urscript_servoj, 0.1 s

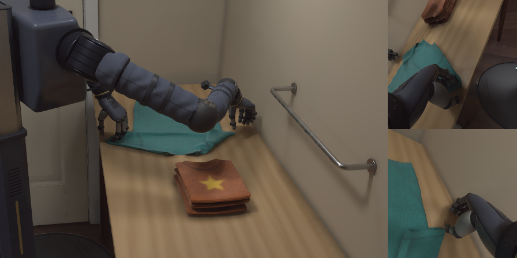R joints 56 46 -68 84 44 -44 34, 662 -250 36, 13 3 -99, 97 20 13, 32, tips 15 23 124, 21 71 125, 4 71 125, -12 71 121, -28 73 110. L joints 45 19 -89 132 32 -87 40, 240 -43 20, -10 19 -98, -43 88 21, 33, tips 15 -22 124, 21 -70 125, 4 -71 125, -13 -71 122, -28 -73 109. Torso joints 662. Camera -617 -1355 864, 62 64 -46, 75 -66 7
servoj([0.9744, 0.8055, -1.1790, 1.4717, 0.7745, -0.7765, 0.5855]) # right
rq_move(169) # right
set_thumb([0.015, 0.023, 0.124]) # right
set_index([0.021, 0.071, 0.125]) # right
set_middle([0.004, 0.071, 0.125]) # right
set_ring([-0.012, 0.071, 0.121]) # right
set_little([-0.028, 0.073, 0.110]) # right
servoj([0.7892, 0.3302, -1.5531, 2.2992, 0.5545, -1.5243, 0.7015]) # left
rq_move(167) # left
set_thumb([0.015, -0.022, 0.124]) # left
set_index([0.021, -0.070, 0.125]) # left
set_middle([0.004, -0.071, 0.125]) # left
set_ring([-0.013, -0.071, 0.122]) # left
set_little([-0.028, -0.073, 0.109]) # left
set_torso([0.662])

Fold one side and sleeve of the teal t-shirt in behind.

servoj([0.9972, 0.7961, -1.1879, 1.4596, 0.8325, -0.8284, 0.5526]) # right
rq_move(167) # right
set_index([0.021, 0.070, 0.125]) # right
set_middle([0.004, 0.071, 0.126]) # right
servoj([0.7889, 0.3300, -1.5563, 2.2931, 0.5572, -1.5229, 0.6975]) # left
rq_move(161) # left
set_index([0.022, -0.073, 0.126]) # left
set_middle([0.004, -0.071, 0.126]) # left
set_little([-0.027, -0.074, 0.109]) # left
